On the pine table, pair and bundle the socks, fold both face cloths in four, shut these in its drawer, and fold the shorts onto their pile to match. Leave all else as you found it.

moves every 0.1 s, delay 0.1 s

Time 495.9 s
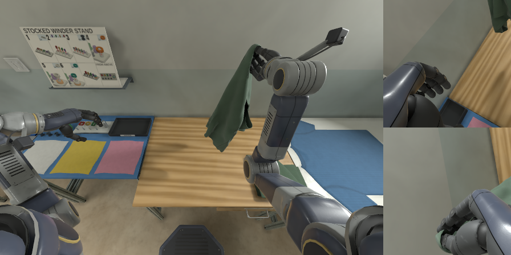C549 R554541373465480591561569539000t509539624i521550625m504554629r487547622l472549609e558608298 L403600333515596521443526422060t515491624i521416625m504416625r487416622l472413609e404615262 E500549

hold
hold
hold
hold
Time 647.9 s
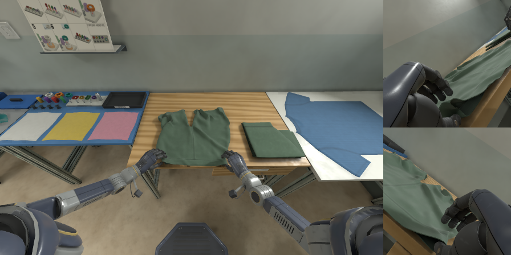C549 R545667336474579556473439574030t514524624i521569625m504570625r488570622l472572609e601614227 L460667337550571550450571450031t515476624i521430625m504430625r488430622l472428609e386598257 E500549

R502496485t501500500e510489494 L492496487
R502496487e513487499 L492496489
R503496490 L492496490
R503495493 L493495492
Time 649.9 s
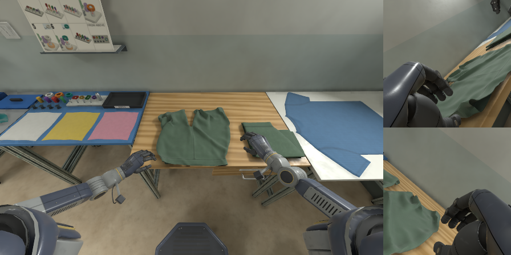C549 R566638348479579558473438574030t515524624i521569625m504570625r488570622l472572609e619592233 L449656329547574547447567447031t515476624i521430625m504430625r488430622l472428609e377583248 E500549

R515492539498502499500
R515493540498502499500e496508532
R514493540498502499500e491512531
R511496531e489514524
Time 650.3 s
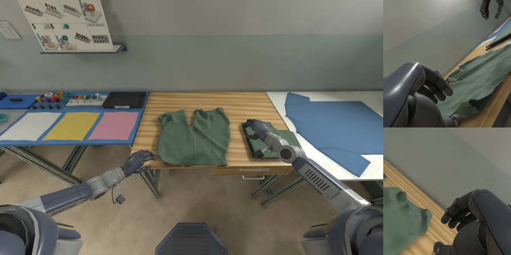C549 R572635366481581555474442577030t515524624i521569625m504570625r488570622l472572609e617597245 L449656329547575547447567447031t515476624i521430625m504430625r488430622l472428609e377583248 E500549

R508498520500501499500e490512516
R504499509e494507508
R501499502500501500500e498502503 L500499499
hold
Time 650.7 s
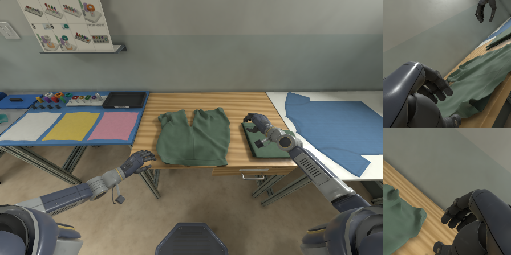C549 R574635374482582554474443578030t515524624i521569625m504570625r488570622l472572609e614601252 L449656329547574547447567447031t515476624i521430625m504430625r488430622l472428609e377583248 E500549

hold
R501501508500501500500t500495500i500505500m500505500r500505500l500505500
R502502519500502500500t500487500i500513500m500513500r500512500l500512500
R504502534499504499500t500486500i500514500m500514500r500512500l500514500
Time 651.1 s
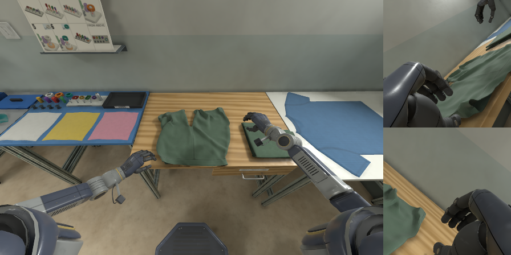C549 R575635377483582554476443579035t515522624i521572625m504572625r488573622l472575610e613602254 L449656329547574547447567447031t515476624i521430625m504430625r488430622l472428609e377583248 E500549

R506502545498506499500r500510500
R505503550498507499500
R505503548498507499500e484488548
R505501537499505499500e487486538
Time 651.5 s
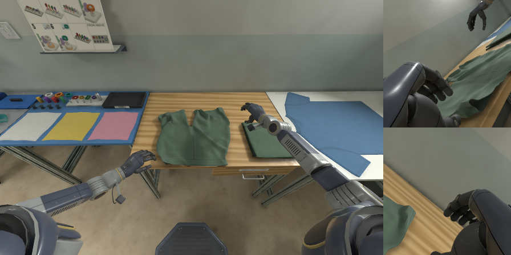C549 R577637397488584553482446582059t515510624i521584625m504584625r488585622l472587609e609600271 L449656329547575547447567447031t515476624i521430625m504430625r488430622l472428609e377583248 E500549

R504499524500503500500
R502499511500502500500
R501499503
R501500499
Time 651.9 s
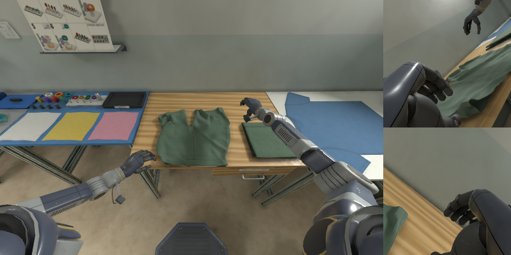C549 R578637406491585552485447584060t515509624i521584625m504584625r488585622l472587609e604595283 L450656329547574547447567447031t515476624i521430625m504430625r488430622l472428609e377583248 E500549

hold
hold
L500499499
R500498499e501504501 Le498500503
Re503509500 L500499499e496502502
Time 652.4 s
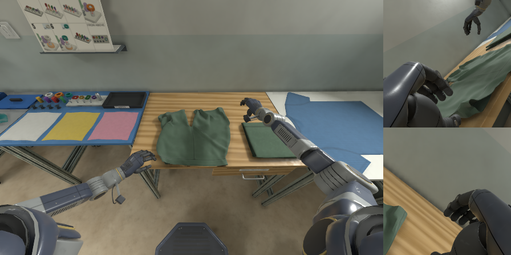C549 R578637406491585552485447584060t515509624i521584625m504584625r488585622l472587609e604595283 L449656329547574547447567447031t515476624i521430625m504430625r488430622l472428609e377583248 E500549

Re503511500 Le496504499
Re503512500 Le496505498
Re503512500 Le497505498
R499499498e502512500 Le497505498
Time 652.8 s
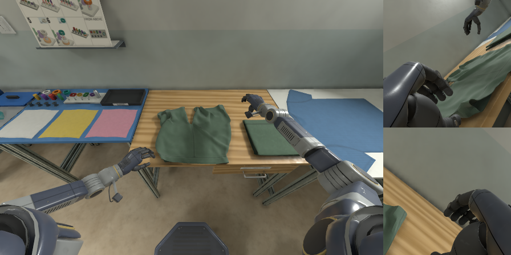C549 R579629406491585552485447584060t515509624i521584625m504584625r488585622l472587609e606592283 L449648329547575547447567447031t515476624i521430625m504430625r488430622l472428609e375577247 E500549

Re502510501 Le498505499
R500500499e502508501 L500500499e498505499
Re501505501 Le499503500
hold
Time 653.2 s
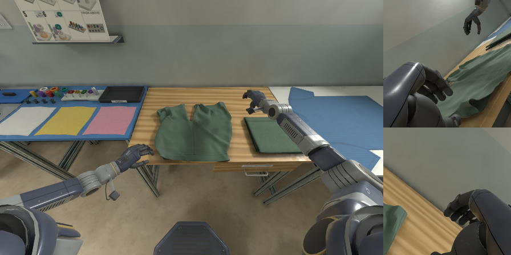C549 R579624406491585552485447584060t515509624i521584625m504584625r488585622l472587609e607591282 L449642329547575547447567447031t515476624i521430625m504430625r488430622l472428609e374573246 E500549

hold
hold
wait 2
R502499497 L501500499 B501500501
R504499494500501500500 L502500499500501500500 B502499504
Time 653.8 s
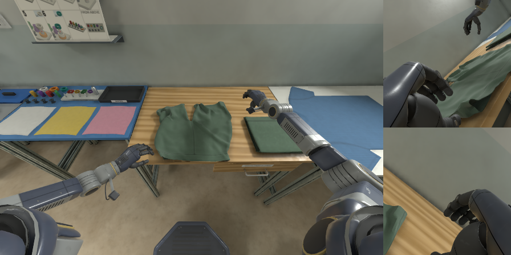C549 R579623406491585552485447584060t515509624i521584625m504584625r488585622l472587609e607591282 L449642329547574547447567447031t515476624i521430625m504430625r488430622l472428609e374573246 E500549

R507500492500502500500 L504499499500502500500 B503499507
R510500491500502500500 L505500499500502500500 B504498509
R512499488500502500500 L507500499500502500500 B505498511
R514499485500502500500 L508500498500503500500 B505498513
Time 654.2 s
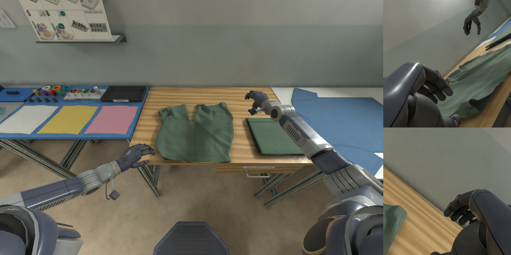C549 R582623403492585552488447584060t515509624i521584625m504584625r488585622l472587609e609594279 L451642328548575546446567449031t515476624i521430625m504430625r488430622l472428609e374573248 E500549

R516499483500503500500 L509499497500503500500 B506497515
R517499481500504500500 L509499497500503500500 B508497517
R519500480500504500500 L510499497500504500500 B509497519
R520501479500504500500 L511500498500504500500 B509496520
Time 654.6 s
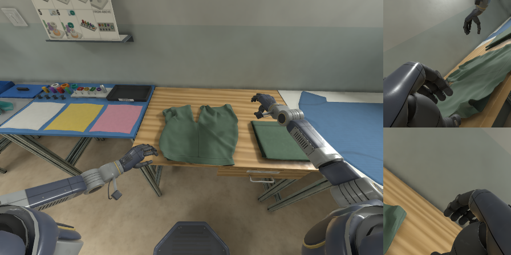C549 R590623396495585553492447584060t515509624i521584625m504584625r488585622l472587609e611598271 L455642328550575544444567451031t515476624i521430625m504430625r488430622l472428609e374573251 E500549

R520500476500504500500 L511500497500504500500 B509496521
R521499474500504500500e505505475 L512499496501505500500 B509496521
R521499473500504500500e505504475 L511499495501505500500 B510496522
R520499473500504500500e502505475 L512500496500504500500 B510496523
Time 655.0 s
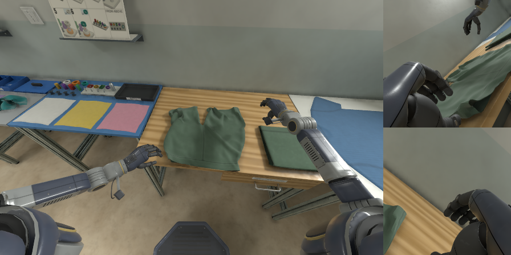C549 R598623386498585553497447585060t515509624i521584625m504584625r488585622l472587609e612600260 L460642327553574541441567455031t515476624i521430625m504430625r488430622l472428609e375573254 E500549

R520500474499505500500e500505475 L512500496500504500500 B510496523
R519500474499505500500 L511500496500505500500 B510496522
R518499473500504500500 L511500495500505500500 B510496522
R517499474500504500500 L511499495500504500500 B509497521
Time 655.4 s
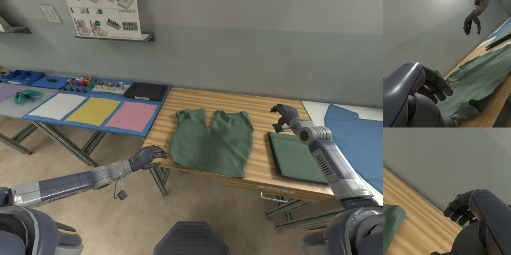C549 R607624375502585553503447585060t515509624i521584625m504584625r488585622l472587609e613603248 L465643325556574537438567459031t515476624i521430625m504430625r488430622l472428609e376573258 E500549

R516499475500504500500 L510499495500504500500 B509497520
R515499476500503500500 L509499495500504500500 B508497519
R513500478500503500500 L508500496500503500500 B508497517
R512500480500503500500 L508500496500503499500 B507497515
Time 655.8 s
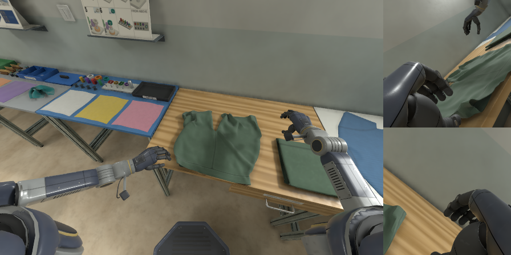C549 R615624364505585553508447584060t515509624i521584625m504584625r488585622l472587609e611605237 L470643323558575533435567463031t515476624i521430625m504430625r488430622l472428609e377573262 E500549

R509500483500503500500 L507499496500503499500 B506497514
R508499486 L505499497500502500500 B505498512
R506499488500501500500 L503500497500502500500 B504499509
R505499491499501500500 L502500497 B503499506
